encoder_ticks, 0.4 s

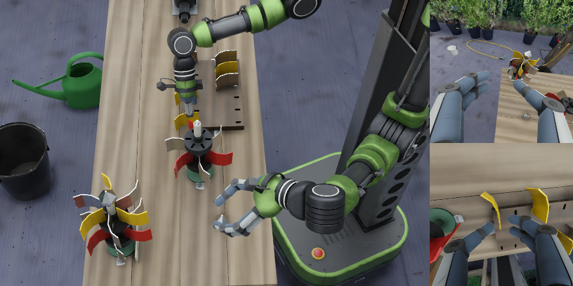R joints 6 5 79 34 -79 102, 489 -217 106, -11 -8 -99, -36 -92 11, 24, tips 0 -21 145, 12 20 147, -12 20 146. L joints 28 13 104 69 -104 47, 622 303 424, 78 -28 -56, -34 -94 0, 40, tips 0 29 145, 12 -28 147, -12 -28 147. Torso joints 840. Base. Camera 873 844 1543, -23 -52 -82, -91 41 -1
2119,2106,2941,2432,1146,3204,24,0,-21,145,12,20,147,-12,20,146,2371,2197,3235,2828,861,2588,40,0,29,145,12,-28,147,-12,-28,147,840,0,0,2048

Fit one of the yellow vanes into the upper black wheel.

2117,2115,2902,2436,1173,3189,13,0,-16,146,12,14,147,-12,15,146,2371,2197,3235,2828,861,2587,40,0,28,145,12,-28,147,-12,-28,147,840,0,0,2048
